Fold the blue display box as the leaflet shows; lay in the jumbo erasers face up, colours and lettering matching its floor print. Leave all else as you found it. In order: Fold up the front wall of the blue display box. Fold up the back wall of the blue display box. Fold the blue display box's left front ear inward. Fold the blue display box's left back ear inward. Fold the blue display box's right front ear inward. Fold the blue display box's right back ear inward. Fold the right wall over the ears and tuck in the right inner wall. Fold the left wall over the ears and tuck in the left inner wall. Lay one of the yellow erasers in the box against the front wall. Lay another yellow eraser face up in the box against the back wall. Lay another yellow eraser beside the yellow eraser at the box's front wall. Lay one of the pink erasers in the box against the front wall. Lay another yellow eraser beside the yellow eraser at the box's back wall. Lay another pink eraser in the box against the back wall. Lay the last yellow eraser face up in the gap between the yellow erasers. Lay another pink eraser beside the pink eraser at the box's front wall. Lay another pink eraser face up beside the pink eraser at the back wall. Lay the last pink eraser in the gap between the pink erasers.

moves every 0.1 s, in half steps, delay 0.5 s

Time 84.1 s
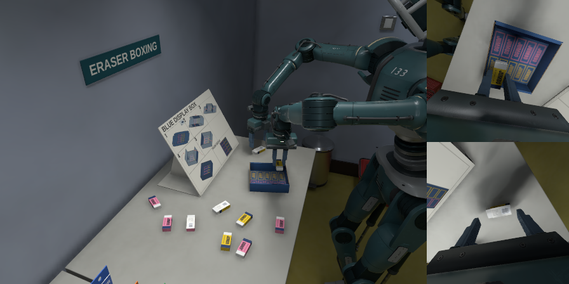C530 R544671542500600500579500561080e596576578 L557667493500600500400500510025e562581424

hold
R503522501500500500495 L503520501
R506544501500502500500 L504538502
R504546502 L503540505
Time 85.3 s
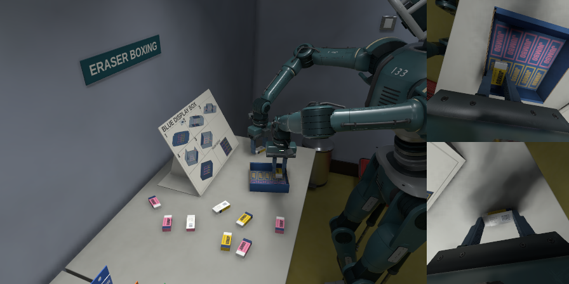C530 R545680542500600500579500561060e595581577 L558676494500600500401500510026e563587426

R500480500 L500486500
R500460500 L500472500
R500452500 L500460500e495470496
R497456499501500502500 L499456498e495466496
R468462495495506518500 L496448500501502502500
R436468489486514538500e513490513 L492446505507508503512
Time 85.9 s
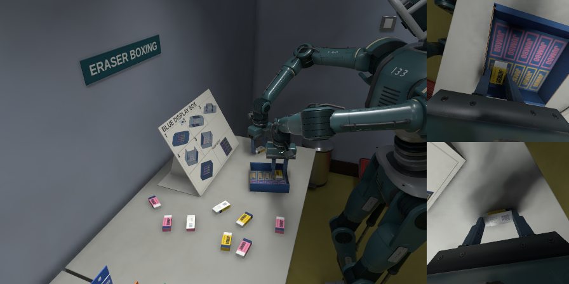C530 R545680542500600500579500561059e595581577 L558677494500600500401500510032e564588427

R418476484478518547500e514500515 L466458525525528513500
R413480480473518551500e514510515 L439474542543550522500
R418480477469516551500 L428484547550560532500
R427474471466510551500 L429488541548564541500
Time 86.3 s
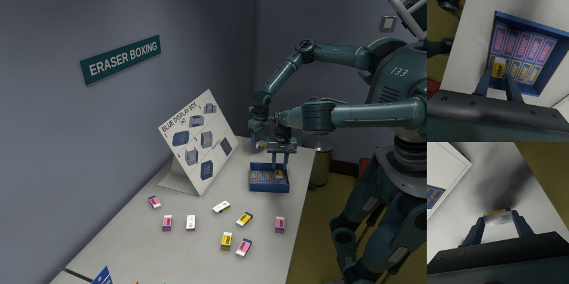C530 R544670542498600500579502561059e598576580 L558668494500600500401500510032e562581425

R439468468461506547500 L438488533545564547500e500520452
R451462465457502544500 L445484526541562552500
R469456463455494541500 L454482518537558557500
R488456460453488538500 L463480510535556561500
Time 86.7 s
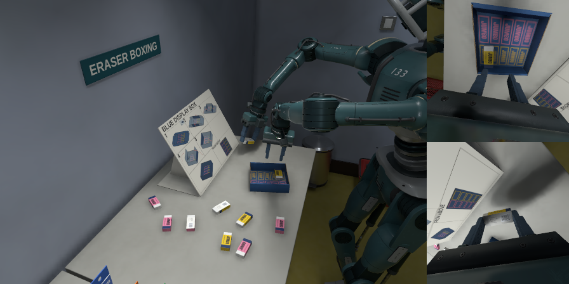C530 R529666539467594488580534549059e600576582 L551661499493598519405487529044e561579419

R508454457451480532500 L476476499530556564500
R529458457451474524500 L486474490527552568500
R552460459454466518500 L499474484527550568500
R575472461458460508500e509504506 L511476476526548569500
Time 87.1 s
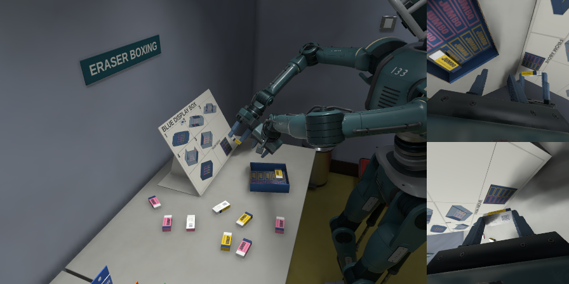C530 R514658530435566463561575527059e606585586 L535657507478577560445440558044e562585405

R587480469463456502500e519518511 L524476470526546574500
R595492477469456496500e518522510 L535480463526544574500
R595498484476458492500e515516509 L544482455525542572500e532540450
R589502490482462490500e514514507 L551486450526538569500e529530457
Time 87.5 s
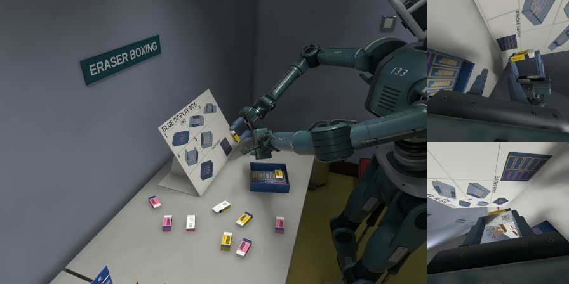C530 R518648521433533434541591504059e606583587 L531651506476549584505415552044e564592394

R569504496487470492500e510510505 L546490461522530552500e525526469
R547504498494480494500e507508503 L534494471516520535500e517516479
R522502500498490497500e507506503 L516498485506510517500
R506500501
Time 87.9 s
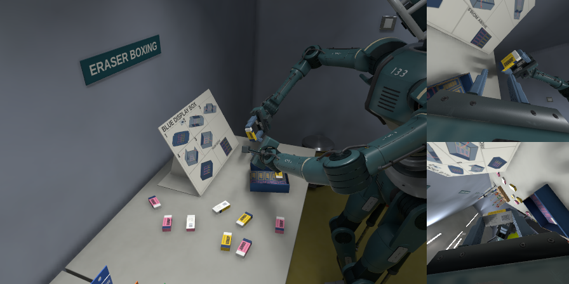C530 R537645515458513410542590493059e610587589 L537646499488522597564427524044e571602382

L501500502
R500500500 L501500502502500499500
hold
hold
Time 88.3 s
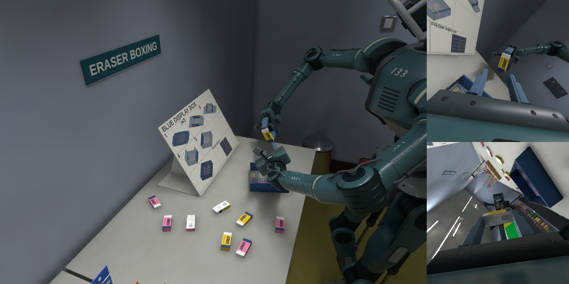C530 R550646514476508403549587495059e612589590 L545645491502507600588453501044e575605377

hold
hold
L502500518504506500500
L505500537508514497500
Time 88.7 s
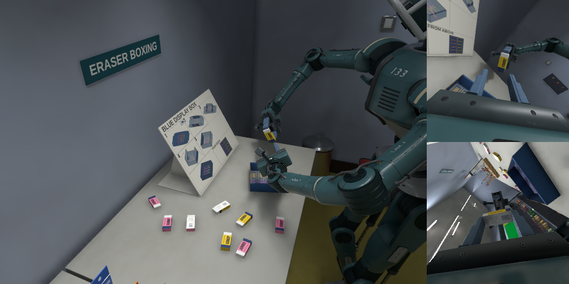C530 R550646515477508403549587496059e612589590 L545645491502506600588453501044e575606377

L508502552511520495500
L508502559514524496500
L508502552514520496500
L506502539509514496500
R500500500 L503502519504508500500
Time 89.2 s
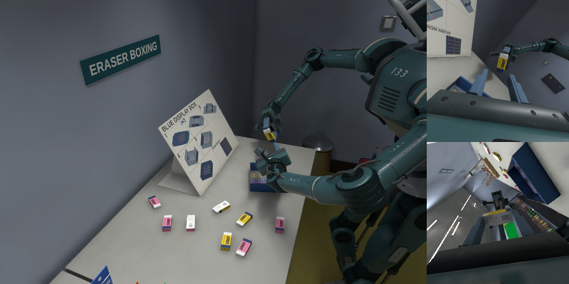C530 R550646514477508403549587496059e612589590 L546645494507503600588452495044e574607382

hold
hold
hold
L505496523500500500496
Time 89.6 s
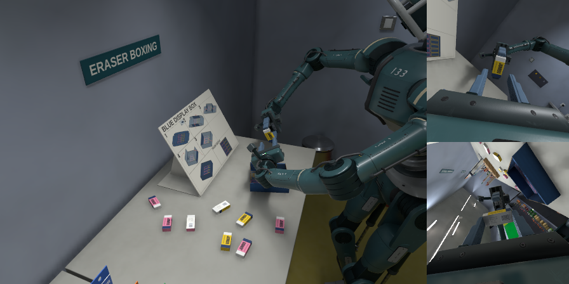C530 R550646515477508403549587495059e612589590 L547645505522493597584451477044e571611397

L511494546
L512496547e496502534
L507498533e497500525
L504498517e499500513
Le499500503
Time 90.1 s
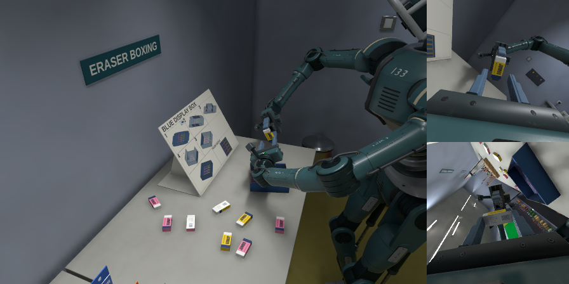C530 R550646515477508403549587496059e612589590 L547645506523493597584452476044e571612399

L501500502
L500500500500500500482
hold
hold
